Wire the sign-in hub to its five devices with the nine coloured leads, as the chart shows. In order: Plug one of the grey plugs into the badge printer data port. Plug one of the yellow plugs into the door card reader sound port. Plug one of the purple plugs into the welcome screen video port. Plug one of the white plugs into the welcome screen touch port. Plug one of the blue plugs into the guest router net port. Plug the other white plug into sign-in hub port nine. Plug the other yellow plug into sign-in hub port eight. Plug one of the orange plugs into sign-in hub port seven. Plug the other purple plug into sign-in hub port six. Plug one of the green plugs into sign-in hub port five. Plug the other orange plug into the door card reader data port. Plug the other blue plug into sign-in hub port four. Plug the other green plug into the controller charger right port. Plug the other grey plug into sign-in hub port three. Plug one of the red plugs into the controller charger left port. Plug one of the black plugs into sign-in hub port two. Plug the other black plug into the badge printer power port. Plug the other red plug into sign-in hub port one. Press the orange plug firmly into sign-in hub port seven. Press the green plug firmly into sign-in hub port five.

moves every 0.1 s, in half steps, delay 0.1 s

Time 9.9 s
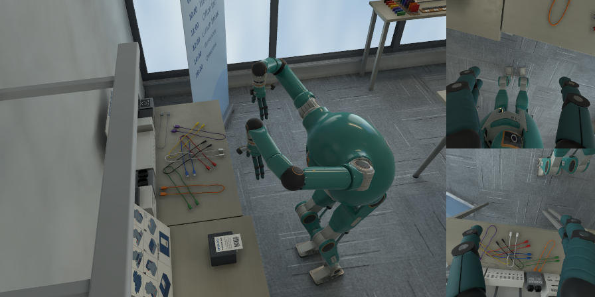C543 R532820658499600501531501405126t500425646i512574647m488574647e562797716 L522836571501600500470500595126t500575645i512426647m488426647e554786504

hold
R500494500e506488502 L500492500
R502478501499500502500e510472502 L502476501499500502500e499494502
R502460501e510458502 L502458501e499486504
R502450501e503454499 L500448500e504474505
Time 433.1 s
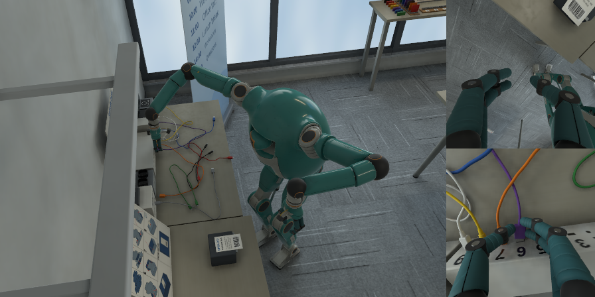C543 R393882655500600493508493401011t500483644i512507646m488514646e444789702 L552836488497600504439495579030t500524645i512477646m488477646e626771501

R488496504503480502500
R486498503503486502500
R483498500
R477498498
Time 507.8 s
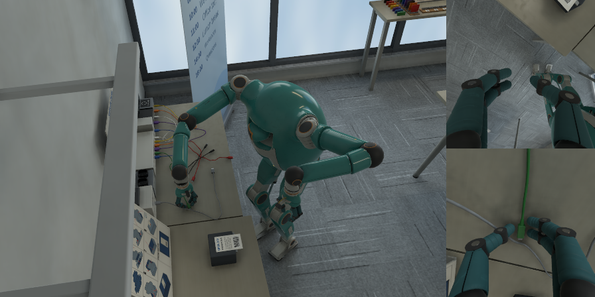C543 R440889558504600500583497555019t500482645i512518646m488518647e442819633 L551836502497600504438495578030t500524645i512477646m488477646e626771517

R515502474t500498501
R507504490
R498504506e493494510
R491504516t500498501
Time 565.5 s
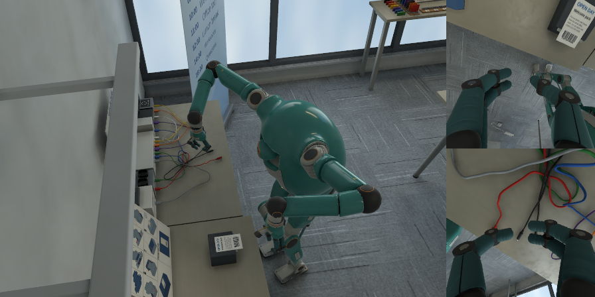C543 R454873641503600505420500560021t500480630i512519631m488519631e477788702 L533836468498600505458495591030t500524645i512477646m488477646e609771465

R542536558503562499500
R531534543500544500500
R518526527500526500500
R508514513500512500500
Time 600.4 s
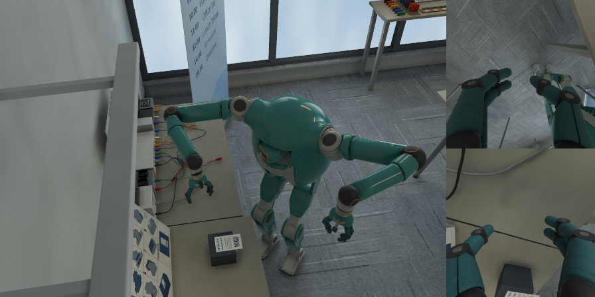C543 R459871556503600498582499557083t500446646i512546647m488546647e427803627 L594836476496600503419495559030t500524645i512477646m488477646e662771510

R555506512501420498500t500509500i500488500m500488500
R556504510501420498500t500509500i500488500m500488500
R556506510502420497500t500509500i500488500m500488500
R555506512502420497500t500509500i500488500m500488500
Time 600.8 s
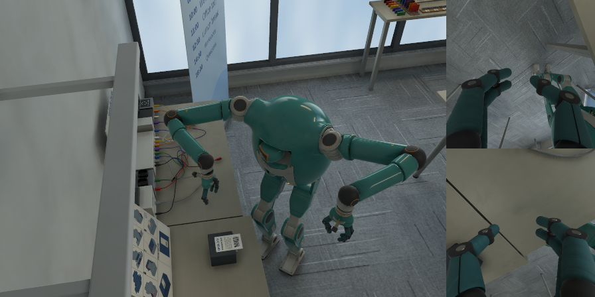C543 R471872559503600501534499594058t500456646i512532647m488532647e428804621 L594836476496600503419495559030t500524645i512477646m488477646e662771510

R552506512501422498500t500512500i500489500m500489500
R549504510501430498500t500512500i500495500m500495500
R537502506501446498500t500512500i500496500m500496500
R525502505501464498500t500509500i500499500m500499500
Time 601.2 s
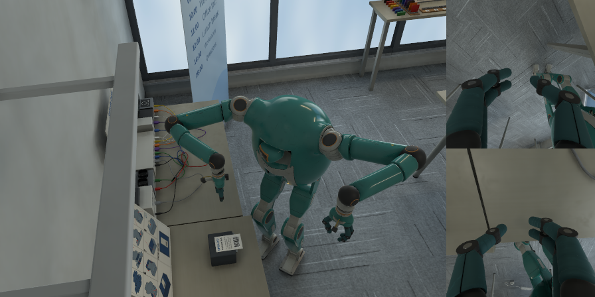C543 R482873561502600503479498598034t500470646i512521647m488521647e429807614 L594836476496600503419495559030t500524645i512477646m488477646e662771510

R512502504500482500500t500504499i500494499m500494499
Rt500503500i500499500m500499500
R500500500t500505499i500497499m500497499
Rt500511497i500493498m500493498
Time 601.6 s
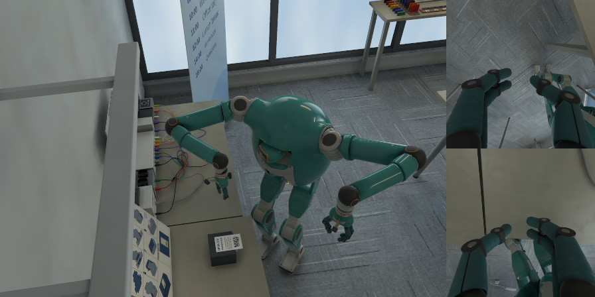C543 R485873562501600503468497595024t500477645i512518646m488518646e430808612 L594836476496600503419495559030t500524645i512477646m488477646e662771510

Rt500501500i500500499m500500499
Rt500499501i500503501m500503501 B497498501
B493493503
B487488505
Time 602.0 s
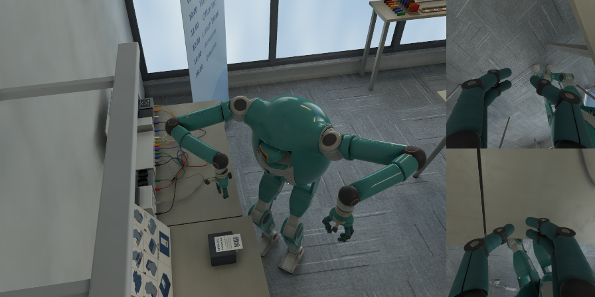C543 R485874562501600503468497595020t500480645i512517646m488517646e430808612 L595836477496600503419494559030t500524645i512477646m488477646e662771511

B482484507
B477479509
B472475511
B469472512
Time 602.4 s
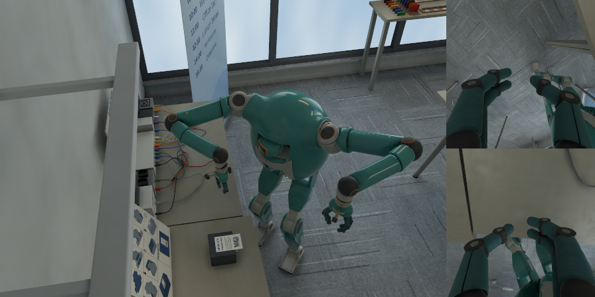C543 R485873572501600503466497594021t500480645i512518647m488518647e429808619 L596836489496600503418494557030t500524645i512477646m488477646e663771523

B466469514
B463466515
B461464516
B460463516
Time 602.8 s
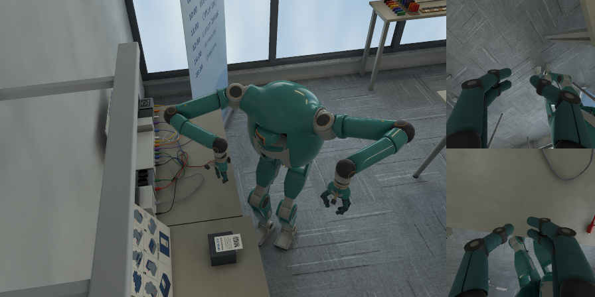C543 R484874589501600503462497592021t500480645i512518647m488518647e426808634 L599836512495600503415494553030t500524645i512477646m488477646e664771547

B459462516
B459462516
B460463516
B462465516
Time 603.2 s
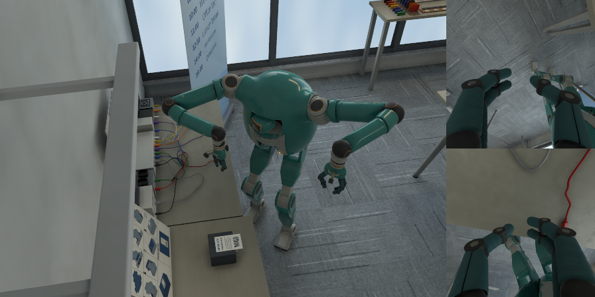C543 R482873610501600503457498590021t500480645i512519647m488518647e422808651 L601836538495600503413495549030t500524645i512477646m488477646e664771576

B464467515
B467470513
B470473512
B474477510
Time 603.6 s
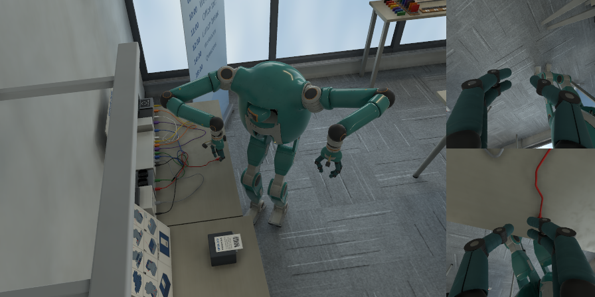C543 R479873627501600503453498588021t500480645i512519647m488518647e417808666 L601836560495600502411495545030t500524645i512477646m488477646e663771602

B479480509
B483484507
B488489505
B494495502
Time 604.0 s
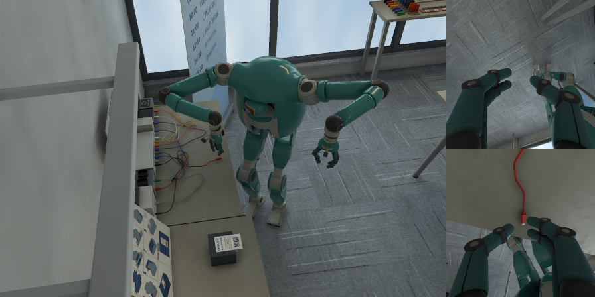C543 R477873637501600503451498587021t500480645i512519647m488518647e414808675 L601836573495600502410495543030t500524645i512477646m488477646e661771618

hold
hold
hold
hold
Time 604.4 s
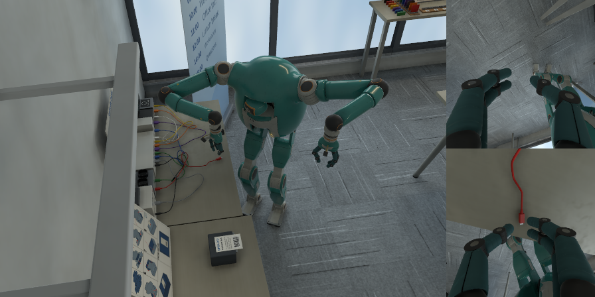C543 R477874637501600503451497587021t500480645i512519647m488518647e414808676 L601836574495600502410495542030t500524645i512477646m488477646e661771620

hold
hold
hold
R501526503500498500500
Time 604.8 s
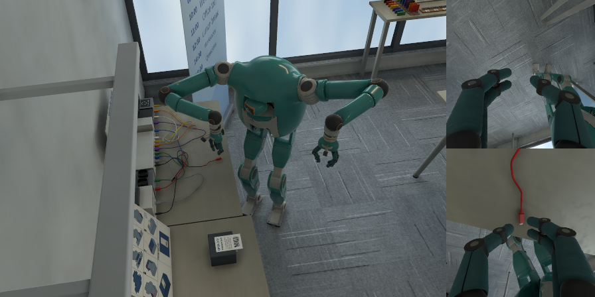C543 R477873637501600503451498587021t500480645i512519647m488518647e414808676 L601836574495600502410495542030t500524645i512477646m488477646e661771620

R503550507500496500500
R503562507500496500500
R502562504500496500500
R502550504
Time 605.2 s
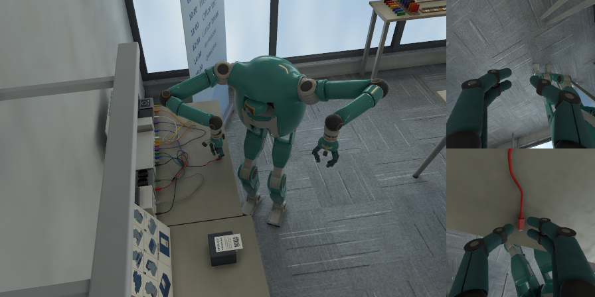C543 R478884638501600503449497586021t500480645i512519647m488518647e415813677 L601836574495600502410495543030t500524645i512477646m488477646e661771620

R501534503
R499518502
R499510502
Rt500498501
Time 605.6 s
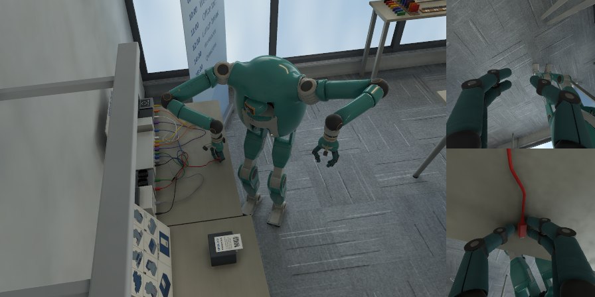C543 R478890638501600503448498585020t500482644i512519647m488518647e415817677 L601836574495600502410495543030t500524645i512477646m488477646e661771620

hold
Rt500497502
Rt500496502
hold
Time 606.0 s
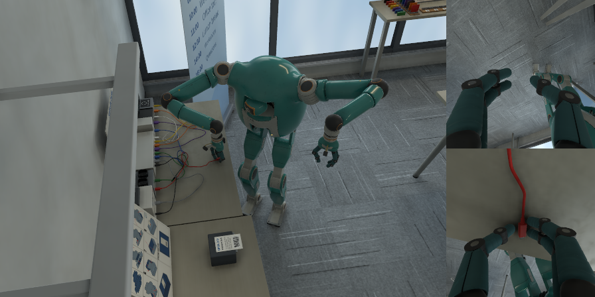C543 R478890638501600502448499585019t500482644i512519647m488518647e415817677 L601836574495600502410495542030t500524645i512477646m488477646e661771620

hold
R498504499t500495503
R498500496
R500500493t500494503
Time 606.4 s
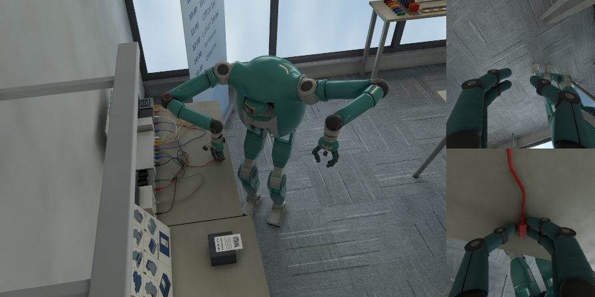C543 R478889638501600503448498585019t500482645i512519647m488518647e415817677 L601836574495600502410495543030t500524645i512477646m488477646e661771620

R500502490
R500502493t500494502
hold
Rt500494501
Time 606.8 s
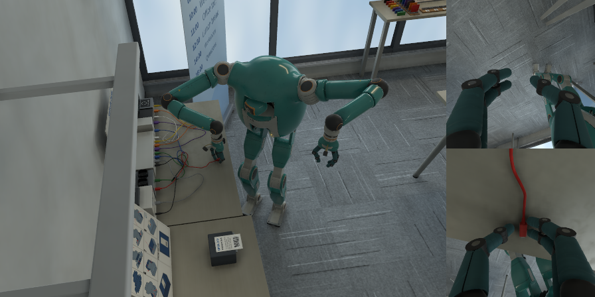C543 R478889637501600503448498586021t500481646i512519647m488518647e416817676 L601836574495600502410495543030t500524645i512477646m488477646e661771620

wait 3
R500506500500498500500
R500508500501496498500t500503500i500496500m500496500
Rt500505500i500495500m500495500
Rt500505500i500495500m500495500
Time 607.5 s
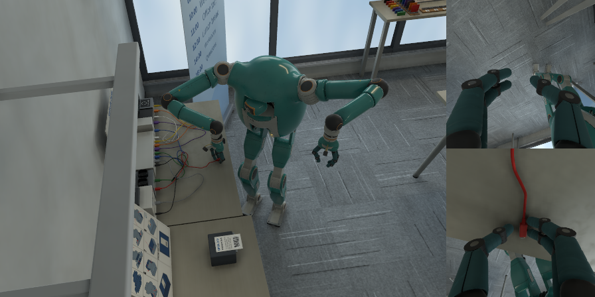C543 R478889636501600502447499585021t500480645i512518647m488518647e416817676 L601836574495600502410495542030t500524645i512477646m488477646e661771620

Rt500505500i500495500m500495500
Rt500505500i500495500m500495500
Rt500505500i500495500m500495500
Rt500499500i500494500m500497500
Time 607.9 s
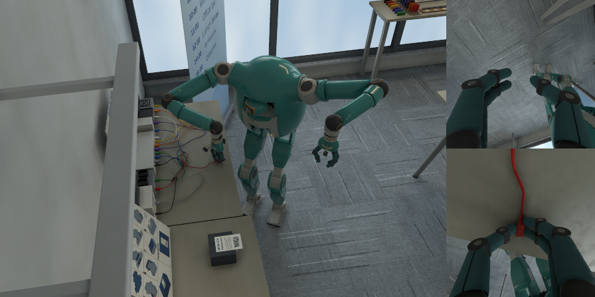C543 R478889636502600502447499585010t500485645i512512647m488512647e416817676 L601836574495600502410495542030t500524645i512477646m488477646e661771620

Rt500503499i500498499m500497499
Rt500507497i500496497m500495497
R499506504502500501500t500511496i500494497m500493497
hold
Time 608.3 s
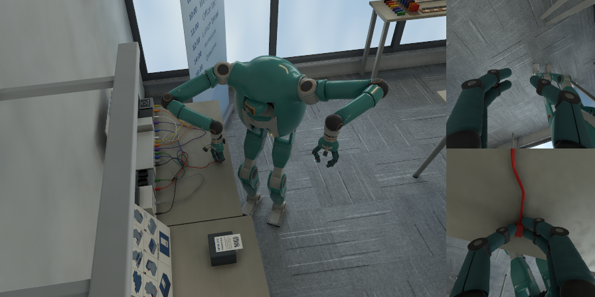C543 R478889636501600502447499585008t500485645i512510646m488510647e416817676 L601836574495600502410495543030t500524645i512477646m488477646e661771620

Ri500494497m500493497
hold
hold
R498502503
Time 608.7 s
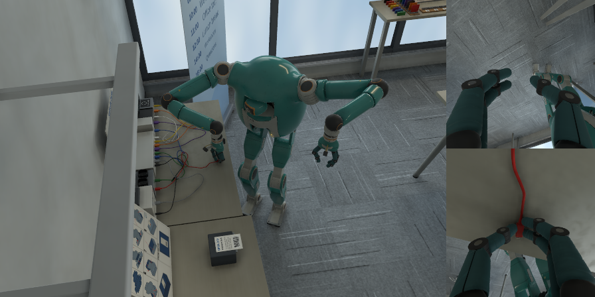C543 R478889636501600502447499585007t500486645i512510646m488510646e416817676 L601836574495600502410495543030t500524645i512477646m488477646e661771620

R498488503
R496472502
R497464498
R495466497
